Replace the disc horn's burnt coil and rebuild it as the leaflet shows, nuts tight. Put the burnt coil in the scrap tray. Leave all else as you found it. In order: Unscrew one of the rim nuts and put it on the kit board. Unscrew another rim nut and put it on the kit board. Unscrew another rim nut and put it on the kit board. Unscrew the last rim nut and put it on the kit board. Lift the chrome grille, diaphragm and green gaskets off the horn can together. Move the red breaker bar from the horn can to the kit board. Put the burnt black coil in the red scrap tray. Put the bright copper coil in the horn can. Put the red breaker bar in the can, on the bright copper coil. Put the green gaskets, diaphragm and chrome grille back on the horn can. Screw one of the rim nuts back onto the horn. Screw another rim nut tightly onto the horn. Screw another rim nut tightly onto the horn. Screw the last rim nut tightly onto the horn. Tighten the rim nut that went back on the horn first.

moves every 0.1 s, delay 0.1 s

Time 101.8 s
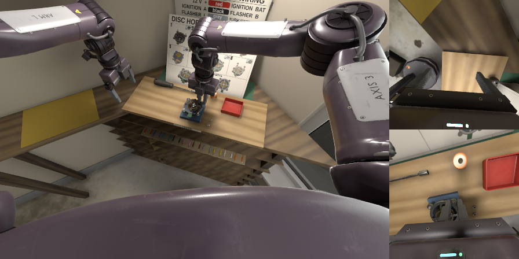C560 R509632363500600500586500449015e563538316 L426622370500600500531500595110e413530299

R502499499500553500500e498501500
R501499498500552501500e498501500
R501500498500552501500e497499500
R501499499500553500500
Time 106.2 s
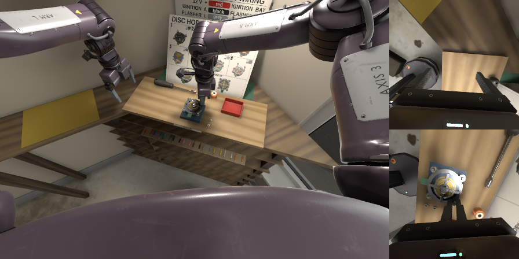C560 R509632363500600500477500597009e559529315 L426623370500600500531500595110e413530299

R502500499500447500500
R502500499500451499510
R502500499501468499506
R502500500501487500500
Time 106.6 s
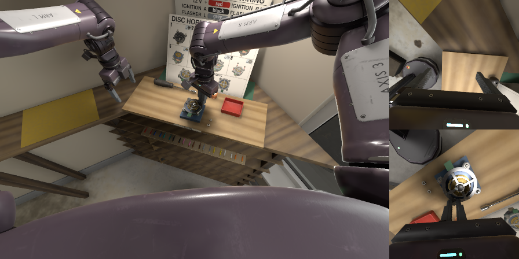C560 R509631363500600500421500562014e557525314 L426622371500600500531500595110e413530299

R501499500
R501498499500500500500
hold
hold
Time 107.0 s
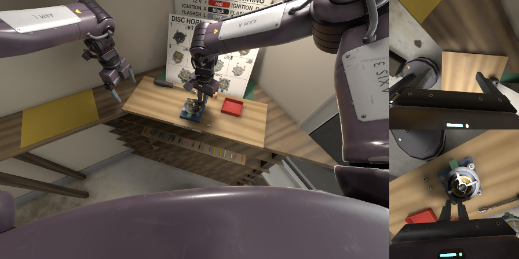C560 R509631363500600500420499560015e557525313 L426622370500600500531500595110e413530299

hold
hold
hold
R501500499500522500500
R501500499500545500500
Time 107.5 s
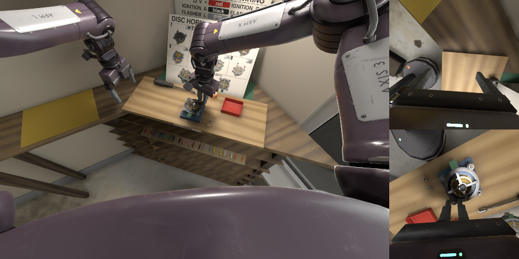C560 R509631363500600500420499560015e557525314 L426622370500600500531500595110e413530299

R501499499500553500500
R501499499500553501500
R501500498500552501500
R501500498500552500500
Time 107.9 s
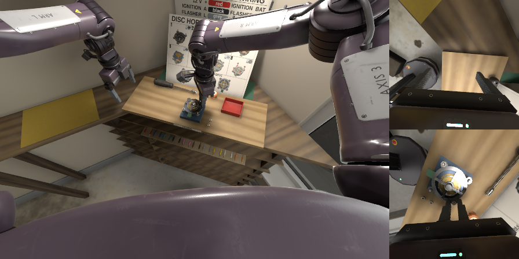C560 R509631363499600500491499600015e561532315 L426622370500600500531500595110e413530299

R501499499500553500500
R500499499500553500500
R501500499500553500500
R501500499500552500500e498506501
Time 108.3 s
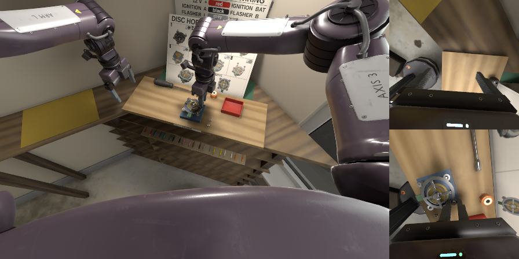C560 R509631363500600501565500576015e563538316 L426622370500600500531500595110e413530299

R501499499500552501500e495501501
R500499498500553500500e495502501
R501500498500553500500e495502501
R500500499500553500500e497501500
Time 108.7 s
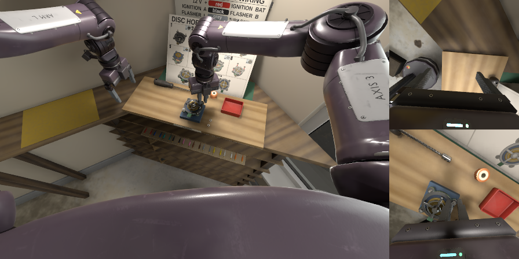C560 R509632363500600500599500516015e563539316 L426623370500600500531500595110e413530299

R500499499500553501500e498501500
R501499499500552500500
R501499499500552500500e495503501
R501500498500553500500e497499500
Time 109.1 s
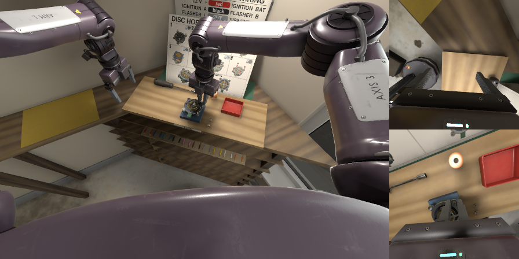C560 R509631363500600500574500433015e563539316 L426622370500600500531500595110e413530299

R501499498500553500500e497499500
R501499498500553500500e497500500
R501499499500553500500e495503501
R500499499500552501500e494501501
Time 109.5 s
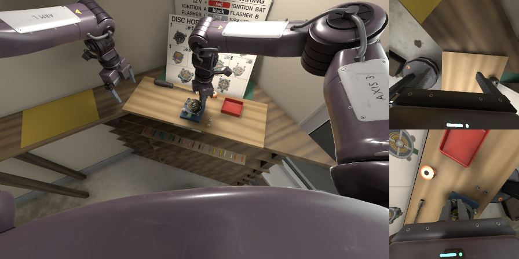C560 R509631363500600501503501400015e563538316 L426622370500600500531500595110e413530299

R500499498500552501500e495502501
R501499498500553500500e495503501
R501500499500553500500e496500500
R501500499500549501485e497500500
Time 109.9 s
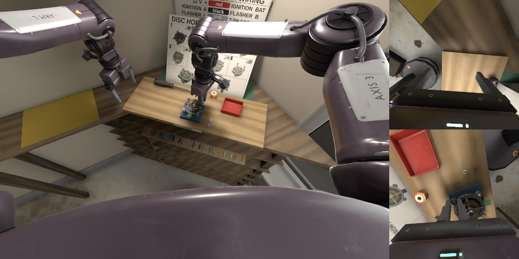C560 R509632363500600501430501429015e563538316 L426623370500600500531500595110e413530299

R501500499500532501500
R501499499499513500500
hold
hold
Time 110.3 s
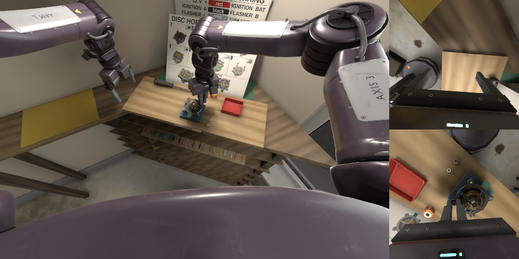C560 R509631363500600500408500461009e563538316 L426622370500600500531500595110e413530299

hold
hold
R501499499501478500500
R501499499501456500500
R501499499500448500500
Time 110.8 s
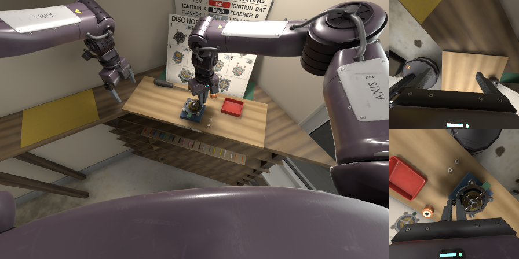C560 R509631363500600500419500441009e563537316 L426622370500600500531500595110e413530299

R501499499500447500500e491486498
R501499499501447500500
R501499499501447500500
R501499498500448499500
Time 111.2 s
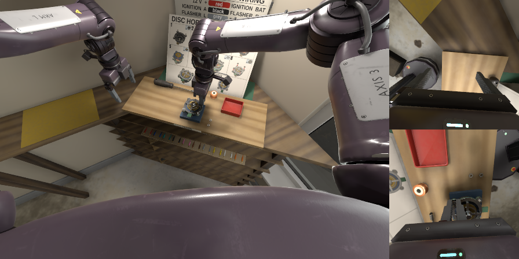C560 R509631363499600500487500401009e560531315 L426622370500600500531500595110e413530299

R501499498500448499500e492496499
R501499498501447500500e498500500
R501499498500447500500e498503501
R501499498500447500500e496503501
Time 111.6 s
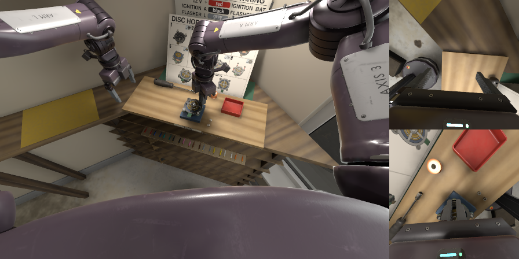C560 R509631363500600500562500422009e559529315 L426622370500600500531500595110e413530298

R501499498500447500500e497503501
R501499498500448500500e498504501
R501499499500448500500
R501499499500447500500e496500500
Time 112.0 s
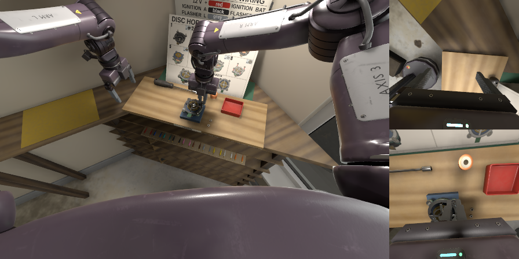C560 R509631363500600500599500490009e559529315 L426623370500600500531500595110e413530298

R501499498501447500500e499504501
R501499499500448500500e499505501
R501499499500447500500e497503501
R501499499500447500500e497503501
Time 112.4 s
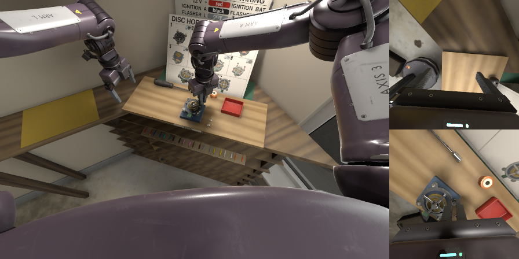C560 R509631363500600500577500564009e559529315 L426622370500600500531500595110e413530299

R501499499500447500500e497501500
R501499499500448500500e496500500
R501499499500447500500e497501500
R501499499500447500500e497504501
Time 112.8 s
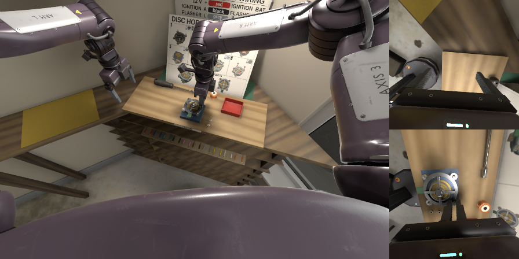C560 R509631363500600500517500599009e559529315 L426623370500600500531500595110e413530299

R501499499500448500500
R501499499501448500500
R501499499501450500510
R502499499500468500506
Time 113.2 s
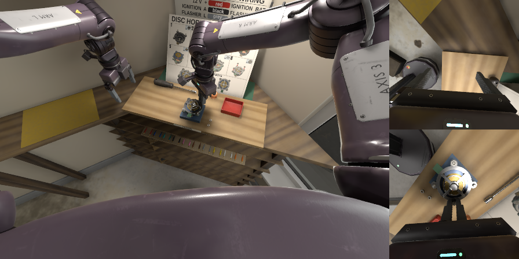C560 R509631363500600500433500575009e557525314 L426622370500600500531500595110e413530299

R501499499500488500500
hold
hold
R501499498500500500500
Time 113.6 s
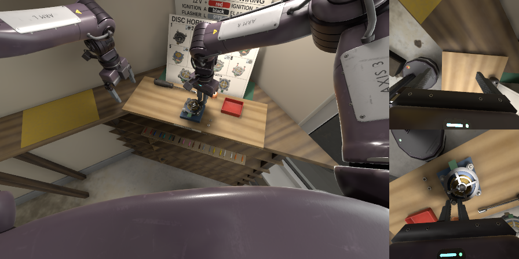C560 R509631363500600500420500560015e556525313 L426622370500600500531500595110e413530299

hold
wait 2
R501500499500522500500
R501500499500545500500
R502499499500552500500
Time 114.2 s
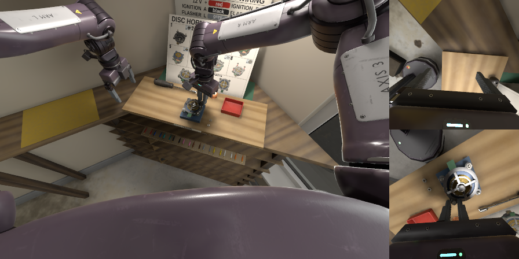C560 R509631363500600500429500570015e557526314 L426622370500600500531500595110e413530299

R501499498500552500500
R501500498500553500500
R501500499500553500500
R501499499500553500500
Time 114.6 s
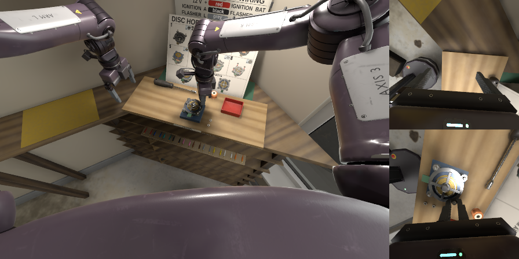C560 R509631363500600500511500599015e561533316 L426622370500600500531500595110e413530299

R501499499500552500500
R501499499500552500500
R501500498500553500500e500508501
R501500498500553500500
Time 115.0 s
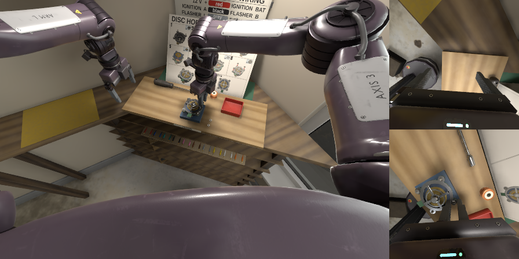C560 R509631363500600500579500562015e563538316 L426622370500600500531500595110e413530299

R500499499500552500500e496500500
R500499499500552500500
R500499498500553500500e495502501
R501500498500553500500e497498500
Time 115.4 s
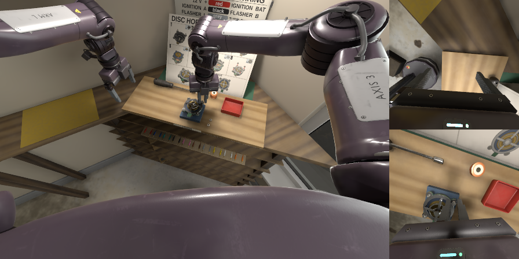C560 R509631363500600500599500486015e563538316 L426622370500600500531500595110e413530299

R501499499500553500500e497499500
R501499499500553500500e497500500
R501499499500553500500e496503501
R501499498500552500500e495502501
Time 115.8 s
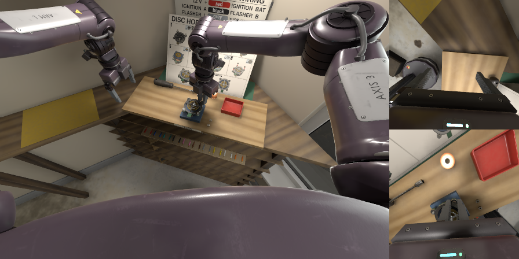C560 R509631363500600500567500425015e563538316 L426622370500600500531500595110e413530299

R501500498500552500500
R501499499500553500500e496504501
R501499499500553500500e496499500
R500499499500552501500e497499500
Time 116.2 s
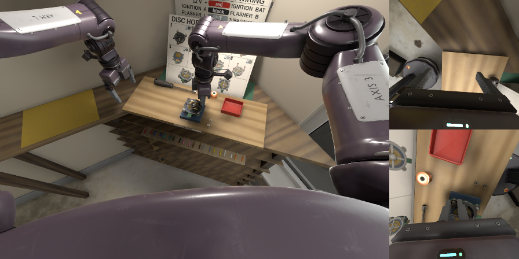C560 R509631363500600500483500402015e563539316 L426623370500600500531500595110e413530299

R501500498500553501500e497500500
R501499498500553500500e495503501
R501499498500549500485e495502501
R501499499500532500500
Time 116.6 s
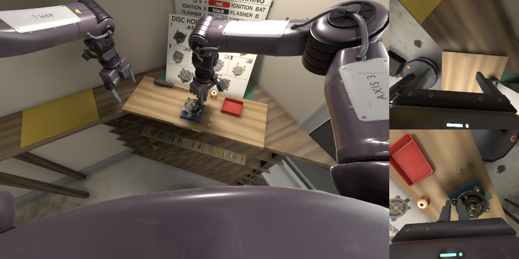C560 R509631363500600501418500443015e563538316 L426622370500600500531500595110e413530299

R501500499500512500500
hold
hold
R501500499500500501500
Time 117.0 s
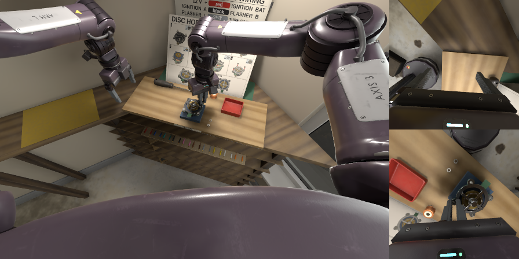C560 R509631363500600501408500460009e563539317 L426623370500600500531500595110e413530299

hold
R501500499500500500500
hold
hold
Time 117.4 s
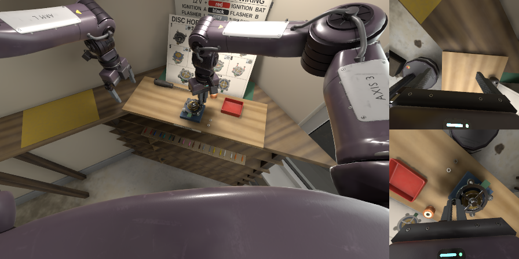C560 R509631363500600500408500460009e563539317 L426623371500600500531500595110e413530299

R501500498500478500500
R501500498500456500500e492490499
R501500499500448500500
R501500499500447500500
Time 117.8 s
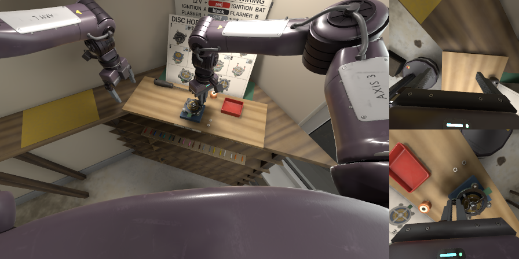C560 R509631363499600500433500426009e562535316 L426622370500600500531500595110e413530299

R501500498501447499500
R501500498501447499500e489488498
R501500499500448500500
R501500498500448500500e494498500
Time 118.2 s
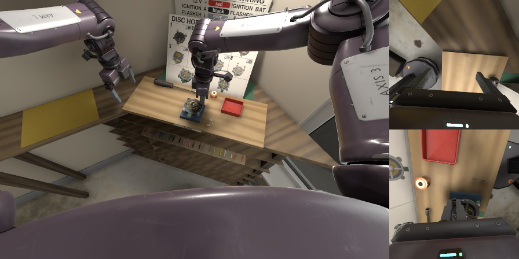C560 R509631363500600500507500400009e559529315 L426622370500600500531500595110e413530299

R501500498501447500500e496502501
R501500498500447500500e497504501
R501500498500447500500e498504501
R501500498500447500500e496502501
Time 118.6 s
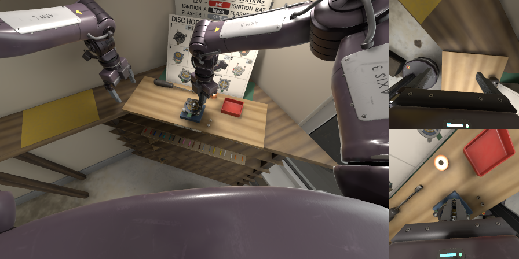C560 R509631363500600500576500435009e560529315 L426622370500600500531500595110e413530299

R501500498500447500500e495502501
R501500498501448500500e496503501
R501500498501448500500e497503501
R501500498500447500500e496503501
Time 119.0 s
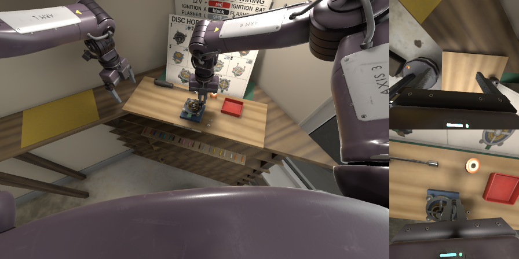C560 R509631363500600501600500510009e559529315 L426623370500600500531500595110e413530299

R501500498500447500500e497504501
R501500498500447500500e496503501
R501500498500447500500e495502501
R501500499500447500500e496503501
